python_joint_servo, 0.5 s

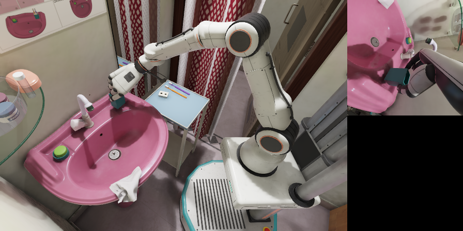R joints 40 32 95 -98 -52 36, 689 -341 894, 50 -34 -79, 57 83 0, 34, tips 21 29 176, 22 105 178, 9 64 89, -15 60 80, -31 59 72. Torso joints 460. Base. Camera 478 379 1572, -8 -65 -75, -100 4 7
arm.servo_j([0.703, 0.559, 1.650, -1.711, -0.899, 0.634])
arm.gripper.move(0.034)
arm.move_thumb(0.021, 0.029, 0.176)
arm.move_index(0.022, 0.105, 0.178)
arm.move_middle(0.009, 0.064, 0.089)
arm.move_ring(-0.015, 0.060, 0.080)
arm.move_little(-0.031, 0.059, 0.072)
torso.move(0.460)
base.move(0.000, 0.000, 0.000)

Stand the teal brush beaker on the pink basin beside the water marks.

arm.servo_j([0.704, 0.562, 1.660, -1.691, -0.891, 0.599])
arm.gripper.move(0.019)
arm.move_thumb(0.022, 0.045, 0.173)
arm.move_index(0.023, 0.089, 0.175)
arm.move_middle(0.009, 0.063, 0.090)
arm.move_little(-0.030, 0.059, 0.072)
